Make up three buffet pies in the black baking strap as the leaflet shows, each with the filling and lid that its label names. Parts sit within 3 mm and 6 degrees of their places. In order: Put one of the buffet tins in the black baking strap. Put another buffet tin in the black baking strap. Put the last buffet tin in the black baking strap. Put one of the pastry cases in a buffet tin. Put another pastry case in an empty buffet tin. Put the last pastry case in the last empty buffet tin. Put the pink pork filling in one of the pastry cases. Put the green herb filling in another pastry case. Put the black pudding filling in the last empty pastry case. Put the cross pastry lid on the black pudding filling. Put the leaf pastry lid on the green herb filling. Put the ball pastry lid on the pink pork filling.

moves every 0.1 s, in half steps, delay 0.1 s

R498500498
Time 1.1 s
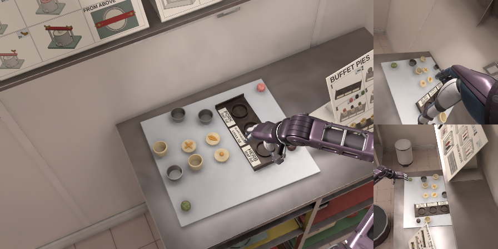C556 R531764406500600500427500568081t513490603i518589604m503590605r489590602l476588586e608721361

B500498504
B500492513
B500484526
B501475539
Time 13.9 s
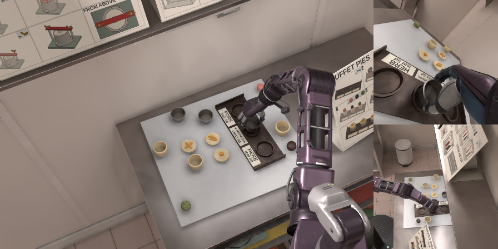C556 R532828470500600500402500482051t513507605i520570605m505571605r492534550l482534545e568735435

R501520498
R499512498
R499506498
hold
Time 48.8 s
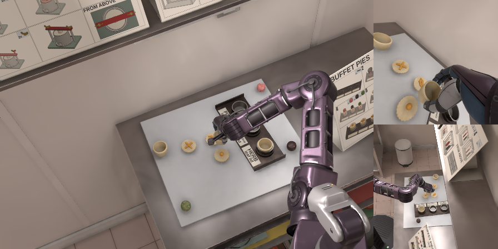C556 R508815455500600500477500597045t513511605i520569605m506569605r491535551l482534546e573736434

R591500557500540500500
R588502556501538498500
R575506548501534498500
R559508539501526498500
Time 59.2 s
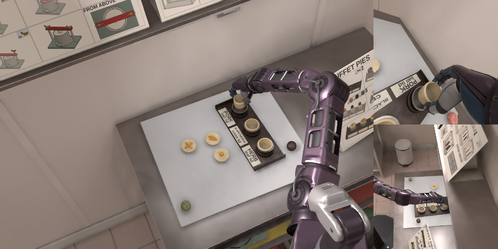C556 R522820492500600500432500574043t512510604i520564605m505565605r491535551l482534546e576740435

R497536497
R499528496
R499518496
R499508496
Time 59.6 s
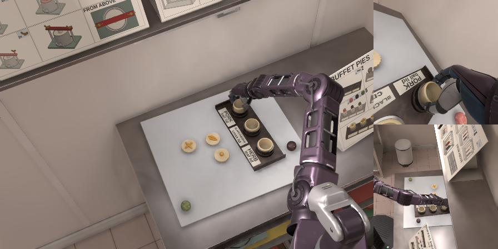C556 R522827492500600500432500574043t512510604i520564605m505565605r491535551l482534546e574743436

R499502498
hold
hold
hold
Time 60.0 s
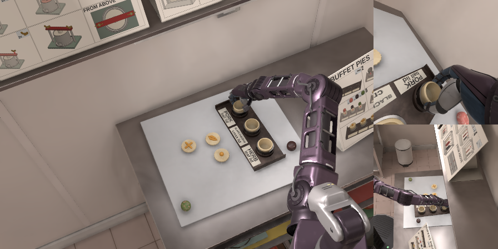C556 R522828492500600500432500574043t512510604i520564605m505565605r491535551l482534546e574744436

Rt500502500i500499500m500499500
R499500496t500499500i500500501m500499500
Rt500498500i500502500m500502500
Rt500496500i500504500m500505500
R497500497t500490500i500512500m500513500r500500501l500500501
R499498498t501491500i500511500m500514499r500500502l500499502
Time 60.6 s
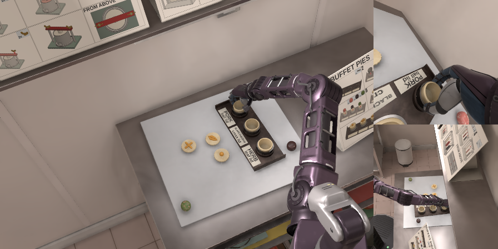C556 R522828492500600500432500574049t512506604i520568605m505568605r491535551l482534546e574744436

R503484503500502500500t501496500m500509500l500499502
R513470512500506500500m500502500r500500502l500499502
R535466538500518500500
R557472561500528500500r500500502l500500501
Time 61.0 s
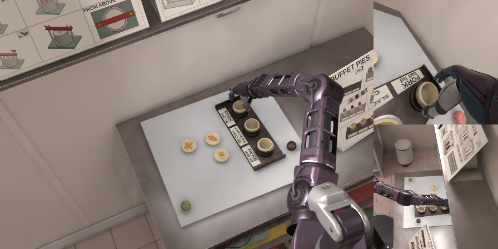C556 R524825494500600500435500576065t512500604i520577605m505579605r492535553l482533549e576743435

R570484578500534500500m500499500l501500501
R572494580500536500500r500499501
R564504572501532498500
R551508557502526499500
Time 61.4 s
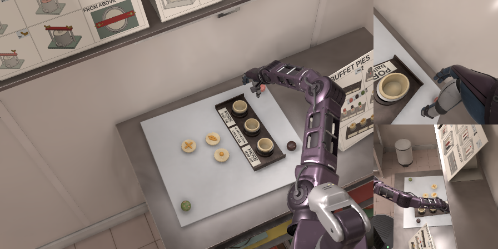C556 R538822510499600499455501589065t512501604i520577605m505578605r492534555l482533550e575749436

R535512538502518499500
R519512520502510499500
R508508509501506498500
hold
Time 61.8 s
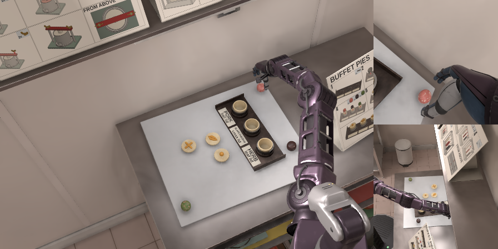C556 R545825518500600500465500594065t512501604i520577605m505578605r492534555l482533550e571754437

hold
hold
R497510497t500505500i500495500m500495500
R497524497
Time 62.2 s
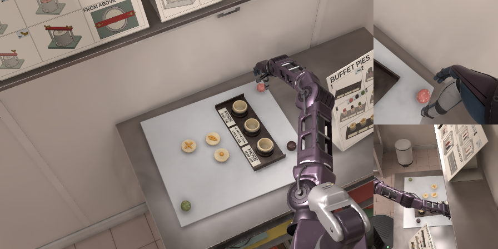C556 R545825518500600500466500594064t512501604i520577605m505578605r492534555l482533550e571755438

R497532497t500505500i500495500m500495500
R497530495t500505500i500496500m500495500
R497520495i500498500m500498500
R499512496t500505500i500498500m500498500r500500498l500500499
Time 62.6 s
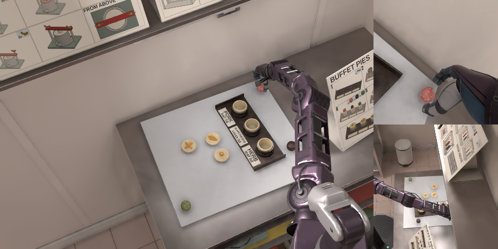C556 R545832518500600500466500594050t513508604i520570605m505571605r492534555l482533550e568758438

Rt500502500m500499500r500500501l500500501
Rt500504500i500497500m500497500r500500499l500500499
Rt500499500i500499500m500499500r500500501l500500501
Rt500499500
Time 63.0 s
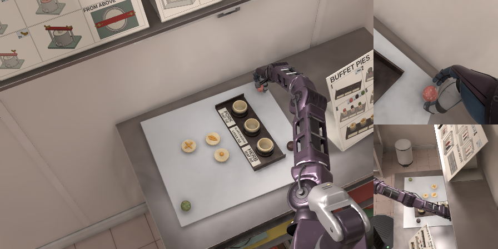C556 R545833518500600500466500594047t513510604i520569605m505569605r492534555l482533550e567759438

Ri500501500
hold
hold
R498496493
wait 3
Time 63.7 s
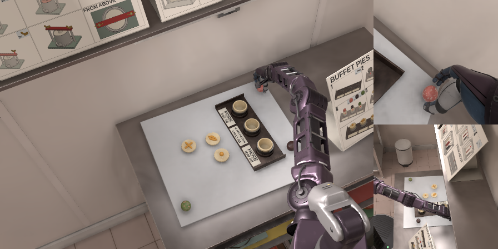C556 R545833518500600500466500594047t513510604i520569605m505569605r492534555l482533550e567759438

Rt500506500i500494500m500494500
R497500495t500512500i500488500m500488500
Rt500512500i500488500m500488500
Rt500511500i500487500m500487500
Rt500502500i500499500m500499500
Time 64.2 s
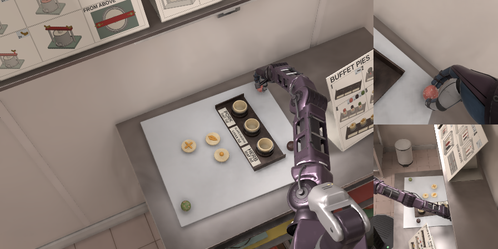C556 R545833518500600500466500594028t513519605i520559606m505559606r492534555l482533550e567759438

Rt500503499i499499499m500499499r500500499l500500499
Rr500500498l500500498
R499496496t501506499i499496500m500496499
R497486495i500496500r500500498l501501498
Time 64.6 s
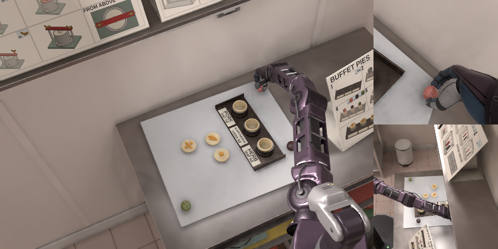C556 R545833518500600500466500594027t512519605i520558606m505558606r492534554l482533549e567759438

R496470493500498500500
R489444482500490500500
R478422468500482500500
R462426453502472501500
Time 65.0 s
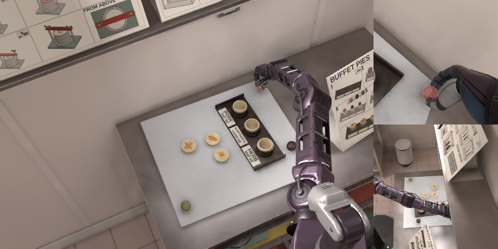C556 R543825517500600500461500592026t513519605i520558606m505557606r492534553l482534547e574752437

R449446441500464500500
R443472434500460500500
R443490434498458501500
R445500435498458501500
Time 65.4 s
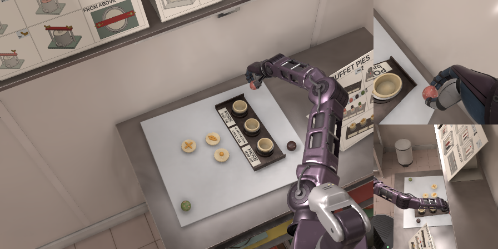C556 R532816504501600501437500578026t513519605i520557606m505557606r492534553l482534547e580745434

R450504439499462502500
R456508447500468500500
R465510458498474499500
R477510472498484499500
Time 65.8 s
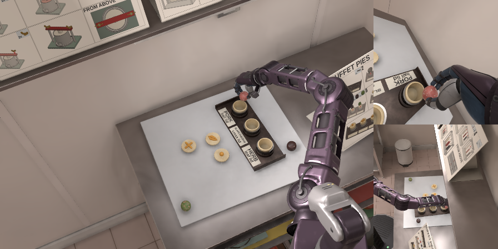C556 R524817494501600500421500561026t513519605i520557606m505557606r492534553l482534547e582746434

R486510483499492502500
R494506492499496502500
R497502495
hold
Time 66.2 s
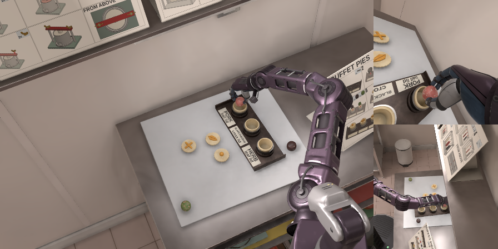C556 R522819492500600500418500557026t513519605i520557606m505557606r492534553l482534547e582747434

hold
hold
hold
R498500499
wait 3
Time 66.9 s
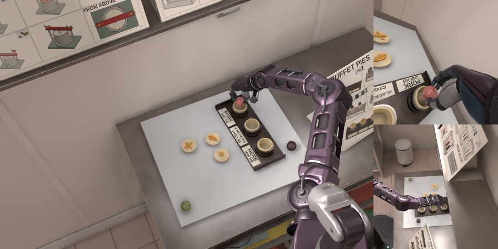C556 R522819492500600500418500557026t513519605i520557606m505557606r492534553l482534547e582747434

R500510500
R500520500
R498526499
R499522498
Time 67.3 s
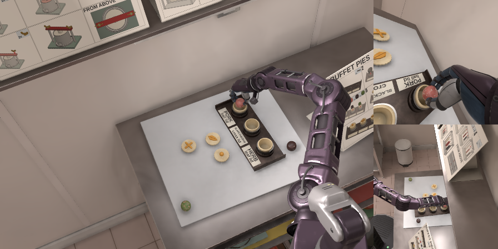C556 R522823492500600500418500557026t513519605i520557606m505557606r492534553l482534547e581749435

R499518498
R499512498t499505499i499496499r500501499
hold
hold
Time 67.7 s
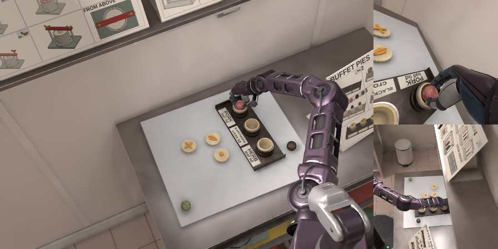C556 R522826493500600500418500557026t512518605i520557606m505557606r492535552l482534547e580750435

hold
R499500496t500503500i500498500m500499500
R499502496t501500500i500501500m500499500
Rt500498500i500502500m500502500
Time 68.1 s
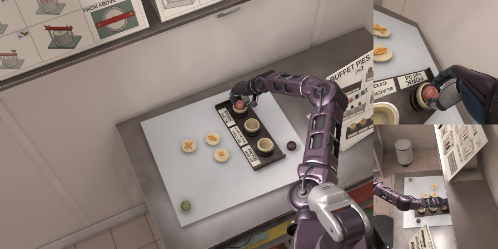C556 R522826492500600500418500557028t512517605i520558606m505557606r492535552l482534547e580750435

R499500498501500498500t500496500i500505500m500505500
Rt500494500i500508500m500508500r500500501l500500501
Rr500500502
R499494498t501499500i500503500r500499502
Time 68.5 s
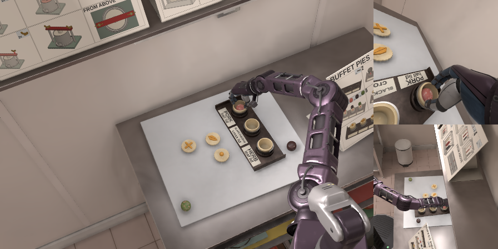C556 R522826492500600500418500557039t512513605i520565606m505564606r492535553l482534548e580750435

R499490498i500500499m500502499r500499502l500500501
Rt501502500m500500499
Rm500499500r500500501l500500501
hold
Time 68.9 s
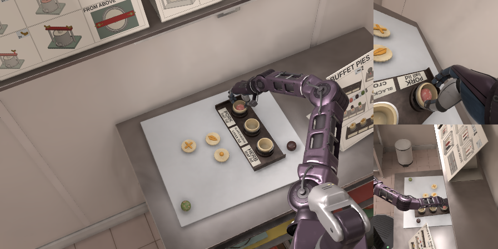C556 R522825493500600500418500557038t513514605i520565605m505564606r492534556l482533550e580750435

Rr500500501
Rl500499501
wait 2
R497492495t500495500i500505501m500505500
R493484488500496500500
R481478461500486500500i500504500
R466476433500474500500
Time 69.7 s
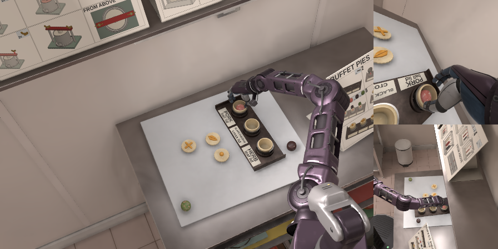C556 R520822490500600500416500554046t513510605i520569606m505569606r492534556l482533550e581748434

R453480413500466500500
R447486400500462500500
R444494395500458500500
R444498395498458499500
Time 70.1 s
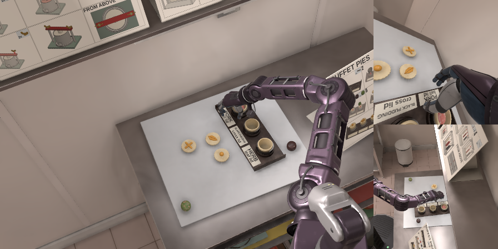C556 R511819471500600501405500531047t513509605i520570605m505569606r492534556l482533550e583745433

R443500393498458499500
R443500393498458499500
R444500395500458500500
R444500395500458500500
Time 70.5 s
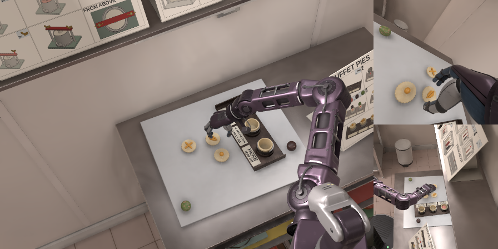C556 R499819449500600501400500501047t513509605i520570605m505569606r492534556l482533550e579746435

R445500398500460500500
R444500395498458501500
R444500395498458499500
R444500395500460500500
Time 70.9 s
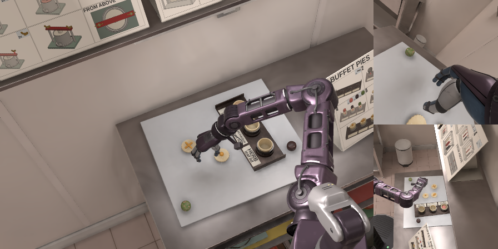C556 R488819428500600500404500471047t513509605i520570605m505569606r492534556l482533550e571751437

R446500396500460500500
R447502394498460499500
R449504401498462499500
R453510408499464502500
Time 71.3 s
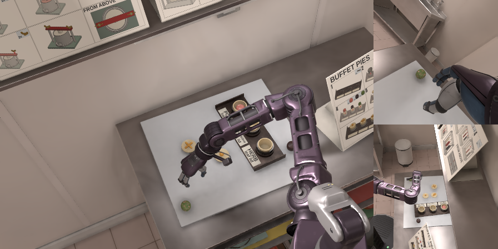C556 R476820405501600500418500443047t513509605i520570605m505569606r492534556l482533550e557760439

R462516426499470502500
R472520448500478500500
R484518470500488500500
R494514486
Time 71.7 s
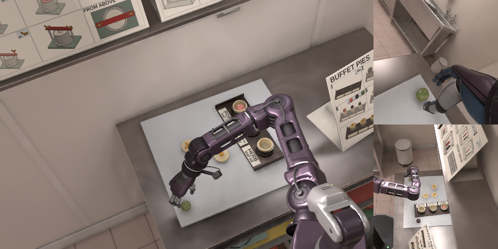C556 R471824396500600500426500433047t513509605i520570605m505569606r492534556l482533550e547767438

hold
hold
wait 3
R502500499
hold
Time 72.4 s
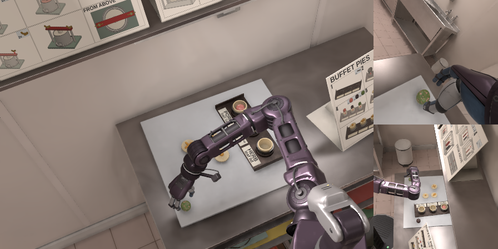C556 R470825396500600500426500433047t513509605i520570605m505569606r492534556l482533550e546767438

hold
hold
R501514498
R501526498
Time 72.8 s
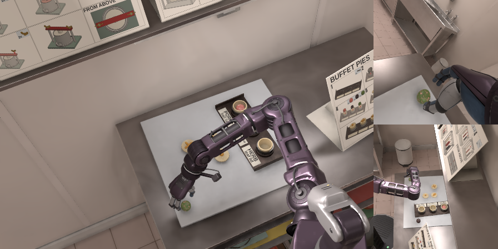C556 R471826396500600500426500433047t513509605i520570605m505569606r492534556l482533550e546767438

R501534498
R501532498
R501524498
R501516498
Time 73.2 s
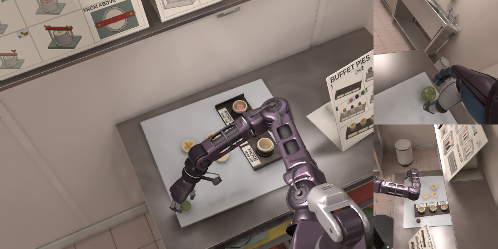C556 R471832396500600500426500433047t513509605i520570605m505569606r492534556l482533550e545770437

hold
hold
hold
R501500496t500513500i500488500m500488500
hold
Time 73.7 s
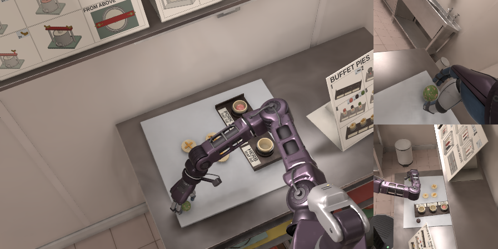C556 R471833396500600500426500433047t513510605i520569605m505569606r492534556l482533550e545770437

Rt500512500i500488500m500487500
R501500498t500502499i500498500m500498499
Rt500503499r500500498l500500499
Rl501500498
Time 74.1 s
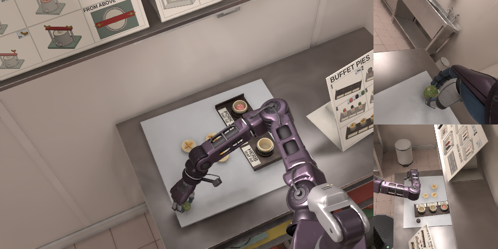C556 R471833396500600500426500433028t513519605i520559606m505559605r492534555l482533550e545770437

Rt500506499i499498499m500496499r500500498
R501498498r500500498l500501498
R501484498
R506466502500502500500
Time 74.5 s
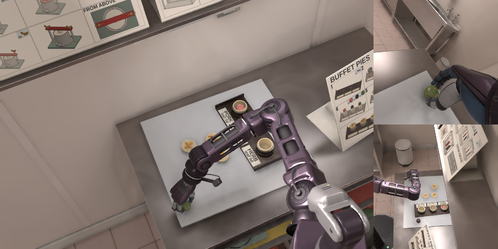C556 R471832396500600500426500433027t513519605i520559605m505559605r492534553l482533547e546770437

R521442515500508500500
R540426527500516500500
R564432545500526500500
R583454559500534500500
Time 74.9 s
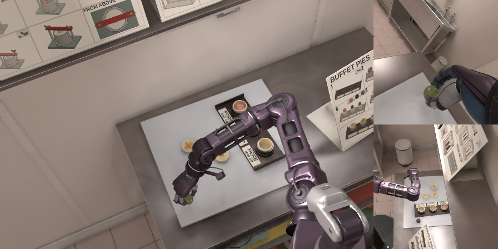C556 R477821400500600500421500439027t513519605i520558605m505559605r492534552l482534547e557760439

R591476565500538500500e608426489
R595490566501538498500e605432478
R594496568500540500500
R594500568500540500500
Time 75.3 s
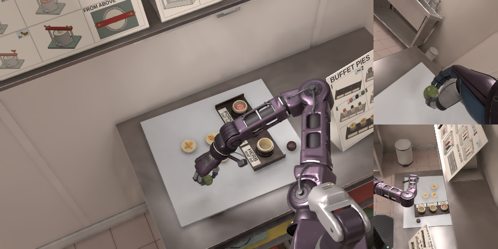C556 R498816416499600500406500466027t513519605i520558605m505559605r492534552l482534547e579745435

R594500570501540498500
R594500568499540498500
R594500570500538500500
R595500571500540500500
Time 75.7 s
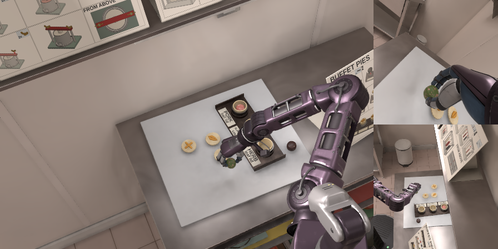C556 R515816429500600500400500490027t513519605i520558605m505559605r492534552l482534547e595735425

R590502567501538498500
R585504564501536498500
R575506556501532498500
R559508545501526498500
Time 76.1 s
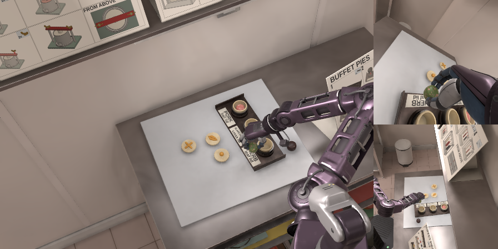C556 R536817444500600500402500520027t513519605i520558605m505559605r492534552l482534547e608735416

R537512528501518498500
R519512514
R507506504501504498500
R500502500
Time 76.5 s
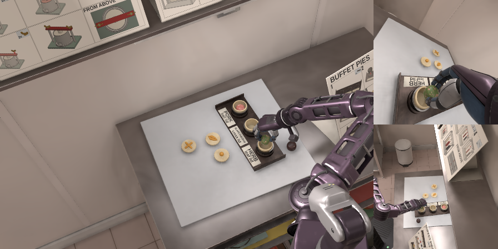C556 R542819449500600500404500528027t513519605i520558605m505559605r492534552l482534547e610737414

hold
hold
hold
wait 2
R495498496
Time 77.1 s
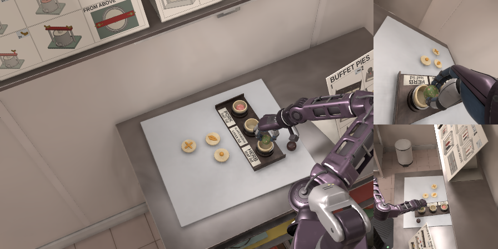C556 R542819449501600500404500528027t513519605i520558605m505559605r492534552l482534547e609736414

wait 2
R496500499
hold
Rt499505499i500499500r500501499
R499504498
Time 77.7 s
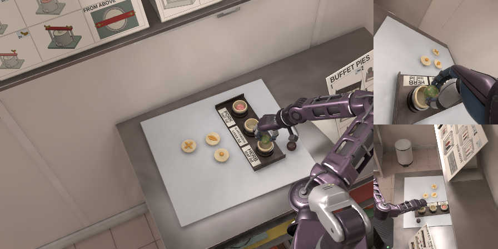C556 R541819449501600500404501528027t513519605i520558605m505559605r492534552l482534547e609736415

R499516496
R499524496
R497526497
R496520499
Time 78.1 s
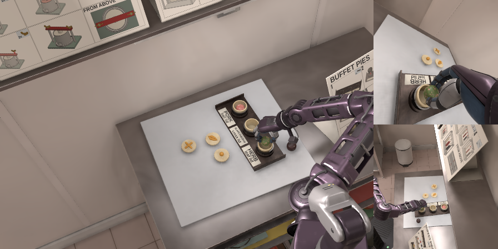C556 R541823449500600500404500528027t512520605i520559605m505559605r492535552l482534547e608738416

R499514498
R499508498
hold
hold
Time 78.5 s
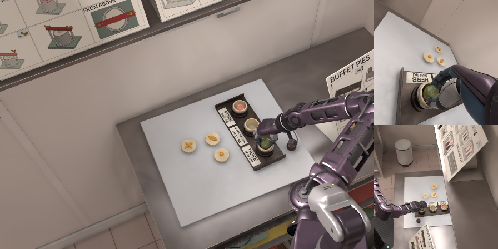C556 R542826449500600500404500528027t512520605i520559605m505559605r492535552l482534547e607739417

hold
R497500497t500502500m500498500
R497502497t500499500i500499500m500499500
Rt500498500i500502500m500502500
Rt500496500i500505500m500505500
